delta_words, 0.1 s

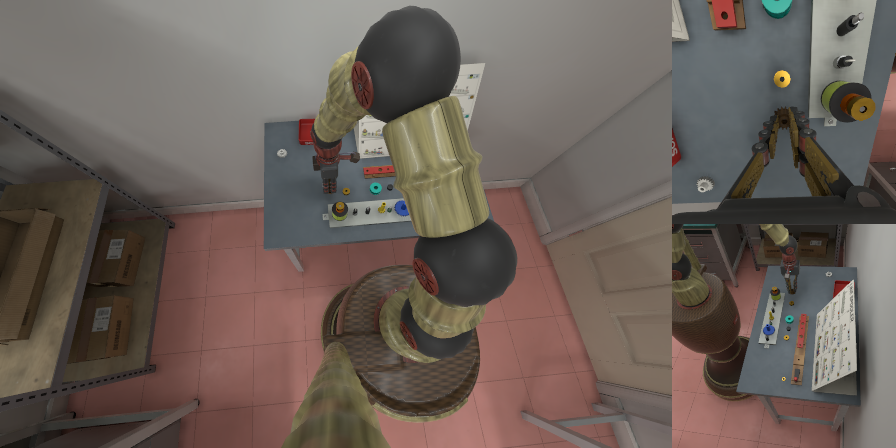R -21 833 464, 0 100 -1, 9 -1 -100, 16. Camera 896, 0 93 36, 100 0 0

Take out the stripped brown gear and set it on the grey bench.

R right 1 down 24 near 1 tipaway 0 close 7
